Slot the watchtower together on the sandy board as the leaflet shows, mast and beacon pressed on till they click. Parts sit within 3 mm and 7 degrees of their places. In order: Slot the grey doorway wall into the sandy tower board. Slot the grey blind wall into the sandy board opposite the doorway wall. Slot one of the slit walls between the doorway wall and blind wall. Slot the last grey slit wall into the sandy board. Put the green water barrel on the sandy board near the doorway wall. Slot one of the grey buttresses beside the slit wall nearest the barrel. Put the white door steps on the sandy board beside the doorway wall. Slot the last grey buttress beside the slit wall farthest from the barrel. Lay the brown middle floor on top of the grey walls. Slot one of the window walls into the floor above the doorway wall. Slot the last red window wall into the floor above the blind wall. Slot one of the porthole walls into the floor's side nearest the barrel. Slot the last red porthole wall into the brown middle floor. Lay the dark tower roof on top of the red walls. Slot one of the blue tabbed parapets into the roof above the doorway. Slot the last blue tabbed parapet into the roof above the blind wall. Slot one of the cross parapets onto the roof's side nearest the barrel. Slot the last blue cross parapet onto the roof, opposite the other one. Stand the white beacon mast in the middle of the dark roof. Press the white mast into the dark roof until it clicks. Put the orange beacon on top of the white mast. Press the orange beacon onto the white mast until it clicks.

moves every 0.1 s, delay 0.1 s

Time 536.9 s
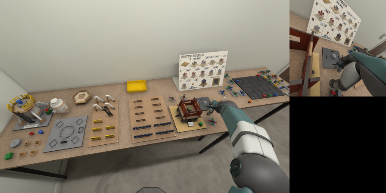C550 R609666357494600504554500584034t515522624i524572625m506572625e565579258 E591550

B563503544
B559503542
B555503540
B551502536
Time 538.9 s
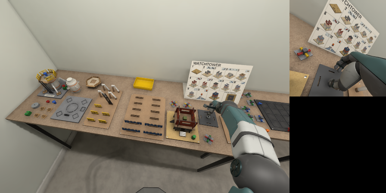C550 R610666357494600504554500584034t515522624i524572625m506572625e563579257 E591550

R506502494500501500500 B500500500
R511504488500502500500
R508506491
R503508497
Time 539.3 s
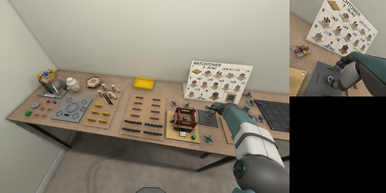C550 R612667354494600504555500583034t515522624i524572625m506572625e564578256 E591550

R501507500
hold
R500500499
hold
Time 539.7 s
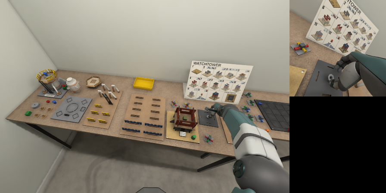C550 R613670354494600503555500583034t515522624i524572625m506572625e565579256 E591550

R500501500
R501510499
R501519499
R501522499500500500500
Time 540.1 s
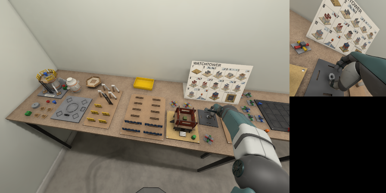C550 R613674353494600503555500583034t515522624i524572625m506572625e565581257 E591550

R500518500
R500510500
R500503500
hold
